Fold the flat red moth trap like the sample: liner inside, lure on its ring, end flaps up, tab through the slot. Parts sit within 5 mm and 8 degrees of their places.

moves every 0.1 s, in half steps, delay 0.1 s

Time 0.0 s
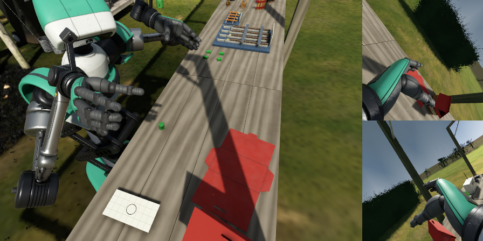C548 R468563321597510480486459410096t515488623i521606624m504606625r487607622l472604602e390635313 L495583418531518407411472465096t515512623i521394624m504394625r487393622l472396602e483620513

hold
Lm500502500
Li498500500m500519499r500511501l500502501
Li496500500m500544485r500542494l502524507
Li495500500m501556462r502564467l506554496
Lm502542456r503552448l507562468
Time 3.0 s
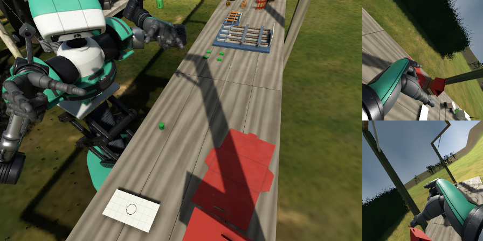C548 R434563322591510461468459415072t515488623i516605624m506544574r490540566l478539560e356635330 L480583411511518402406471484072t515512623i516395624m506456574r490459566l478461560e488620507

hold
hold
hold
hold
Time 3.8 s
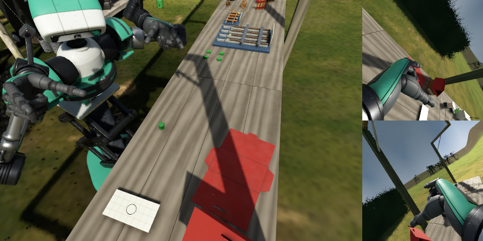C548 R435563322592510461469458415072t515488623i516605624m506544574r490540566l478539560e356635330 L480583411511518402405472484072t515512623i516395624m506456574r490459566l478461560e488620507

R571566522469478528500t500503501i500497501
R574566522470476530500t500516503i500485503m500500498r500500498l501500498
R575568524468474531500t500504500i500496500m501500500r501500500l501500500e469500505
R576570526465474531500t500510502i500489502m500500499r500500499l500500499e474492502
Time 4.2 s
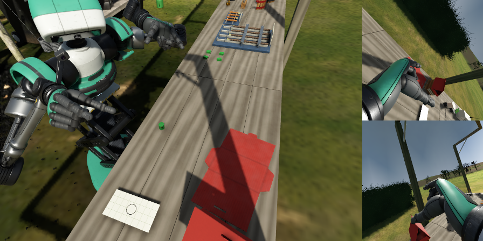C548 R451578328593523473494435424056t515498626i515595627m506544573r490540565l479539559e349640332 L480583411511518402405472484072t515512623i516395624m506456574r490459566l478461560e488620507

R578572524467474532500t500517501i500482501m500500497r500500498l500501498e488490497
R581574525467474532500t500497499i500503499m500500501r500500501l500500501e506492495
R581574525467472532500t500504500i500496500m500499500r499500500l501500500
R582574526467472532500t500487498i500514498m500500503r500500502l500499502
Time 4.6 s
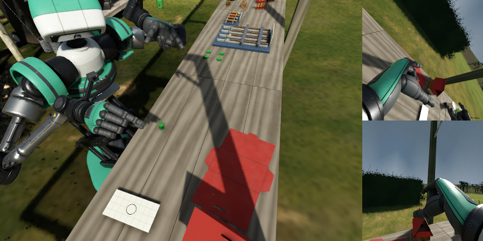C548 R468595333590540483525420445043t515507626i515586627m506543573r490540565l479539558e347638332 L480583411511518402406472484072t515512623i516395624m506456574r490459566l478461560e488620507

R582574526465472533500t500500499i500499500m500500501
R582574526465472533500t500493498i500508498l500500501
R582574526464474532500
R581574525465474531500
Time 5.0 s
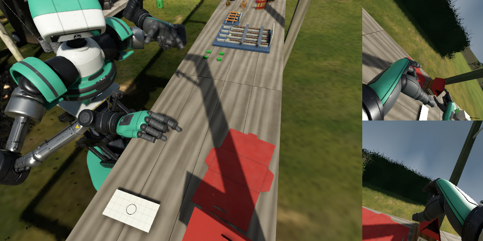C548 R485612339581558487554420474052t515501625i515592626m506543574r490540566l479539560e356637331 L480583411511518402406472484072t515512623i516395624m506456574r490459566l478461560e488620507

R579574526467474532500t500498500i500502500
R576572526467474532500
R576572526465474531500
R573572525467476529500
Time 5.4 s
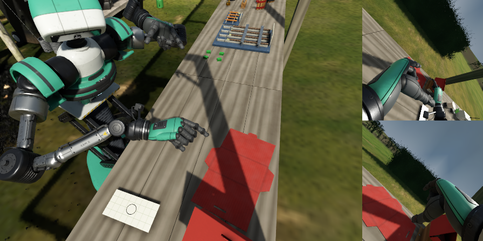C548 R502629344567572485574432505057t515497624i515596625m506543574r490540566l479539560e370634330 L480583411511518402406472484072t515512623i516395624m506456574r490459566l478461560e488620507

R571570525469476528500
R567568523469478528500
R563564521470480527500
R560562520472480526500
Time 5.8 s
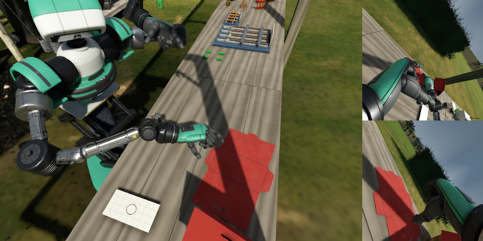C548 R517645349554581477583454532057t515498624i515596626m506543574r490540566l479539560e387629334 L480583411511518402406472484072t515512623i516395624m506456574r490459566l478461560e488620507

R556560518473480525500
R550558517475482523500
R545554517478484521500e566488548
R541550515479484518500e560490550
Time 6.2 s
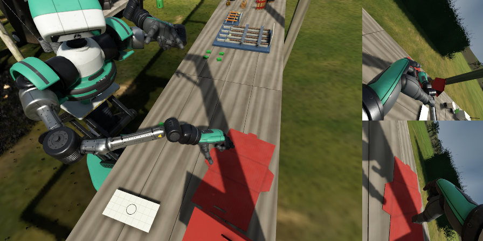C548 R528659353542585469583477551057t515498624i515596626m506543574r490540566l479539560e403626343 L480583411511518402406472484072t515512623i516395624m506456574r490459566l478461560e488620507

R533548511480486517500
R524546509484488515500
R518538507487490512500
R511532504490492510500
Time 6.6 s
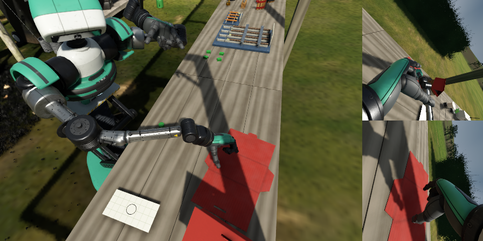C548 R534670355535585462579495561057t515498624i515596626m506543574r490540566l479539560e415625354 L480583411511518402406472484072t515512623i516395624m506456574r490459566l478461560e488620507

R504518502494496505500
hold
hold
R500498500
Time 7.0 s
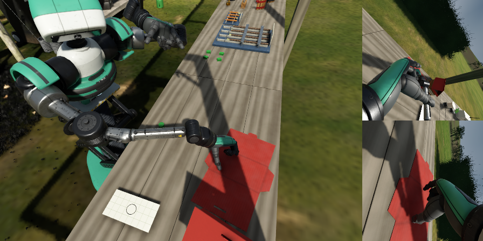C548 R535673356533585459577500563057t515498624i515596626m506543574r490540566l479539560e419626358 L480583411511518402405472484072t515512623i516395624m506456574r490459566l478461560e488620507

hold
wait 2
R498502501
R500510503
R500516503
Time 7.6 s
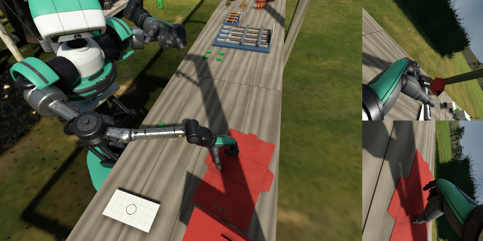C548 R535674356534585459578500563057t515498624i515596626m506543574r490540566l479539560e419626358 L480583411511518402405472484072t515512623i516395624m506456574r490459566l478461560e488620507

R500516503
R500514503
R500512503
R498510501498500501500
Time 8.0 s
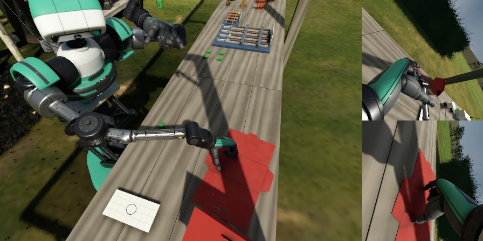C548 R535677356534585459578499563058t515497624i515596626m506543574r490540566l479539560e419627359 L480583411511518402405472484072t515512623i516395624m506456574r490459566l478461560e488620507

R500508500
R497506502t502501500
R492506506i502501500
R482506513
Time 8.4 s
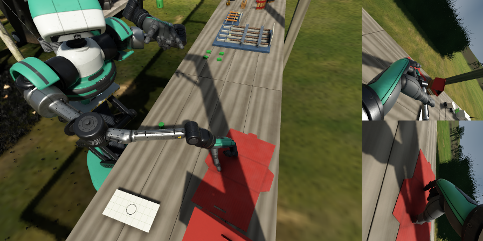C548 R535677356534584459578500563057t513497624i513596625m506543574r490540566l479539560e418627359 L480583411511518402405472484072t515512623i516395624m506456574r490459566l478461560e488620507

R470506517t503501500i503500500
R459506525
R449506533502500503500t504500500
R442506536i503498501
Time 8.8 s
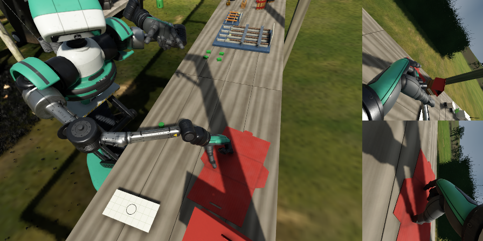C548 R530677360534584458578500563057t514498624i514597625m506543574r490540566l479539560e413628353 L480583411511518402405472484072t515512623i516395624m506456574r490459566l478461560e488620507

R435506540
R432506543
R430506547t504499501i502497501
R430508547502500503500
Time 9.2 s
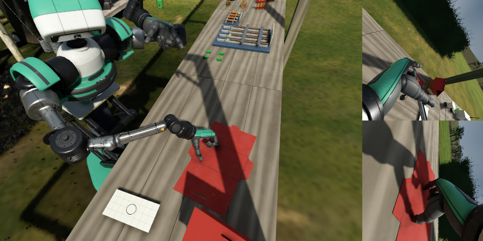C548 R519676367534585459578499563057t514498624i515597625m506543574r490540566l479539560e404629344 L480583411511518402405472484072t515512623i516395624m506456574r490459566l478461560e488620507

R431506544
R434506542
R440506540501500504500t501503501i500496501
R445506536t501509501i500491501m500500498r500500498l500500498
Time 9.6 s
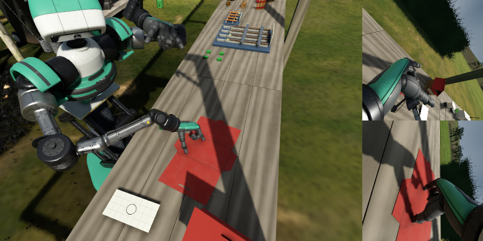C548 R503676378534585459578499563058t515497625i516596626m506543574r490540566l479539560e396631339 L480583411511518402405472484072t515512623i516395624m506456574r490459566l478461560e488620507

R449506533t501515501i501484501m500500497r500500497l501500497
R457504527t502520501i502480501m500500497
R465506521t502514500i502486500m500500497r500500497l501501497
R476506515t502503499i501496500m500500497r500500497
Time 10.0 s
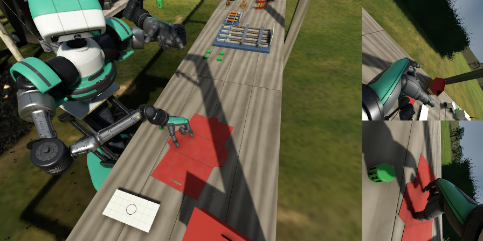C548 R493676385534585459577500563040t513510626i514585627m506543571r490540564l479539557e392632337 L480583411511518402405472484072t515512623i516395624m506456574r490459566l478461560e488620507

R484506509t502494500i501505500m500500497l500500498
R491506504t502490500i501508500m500500497r500500497l500500498
Rt501490500i501509500m500500497l500500498
R497506500501500502500t501491499i501509499m500501498r500501498l500501499
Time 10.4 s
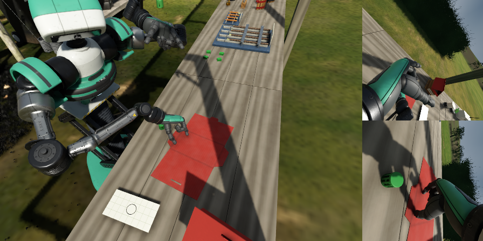C548 R489676387533585459578500563037t514511626i514583627m506543568r490540561l479540555e391632336 L480583411511518402405472484072t515512623i516395624m506456574r490459566l478461560e488620507

Rt501493499i501508499m500501500r499501500
Rm500500502r499501502l500500502
R497504502t502496500i501505500m500499504r500500503
R490504507r500500503l500499503
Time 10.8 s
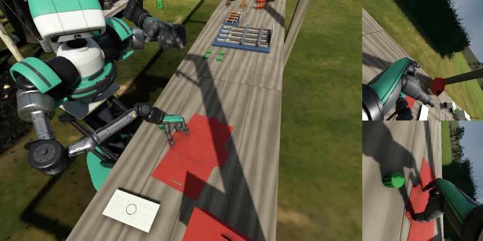C548 R489676387533585460578500563050t514503625i514591626m506544567r490541560l479540554e391633336 L480583411511518402405472484072t515512623i516395624m506456574r490459566l478461560e488620507

R481504511t501497500m500500503r500500503
R474504515m500500502l501499502
R470504517m500500502
R470502517m500500502r500500501
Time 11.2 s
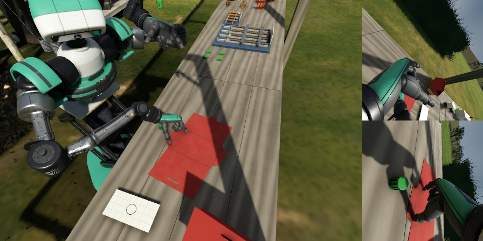C548 R486676389533585460577500563054t513500625i514594626m506543571r490541563l478539557e389633336 L480583411511518402405472484072t515512623i516395624m506456574r490459566l478461560e488620507

R477502512t502500500l500500501
R485502506t502502500i501498500m500501500
R492498503t501502500m500500499r500500499l500501499
R497492502m500500498
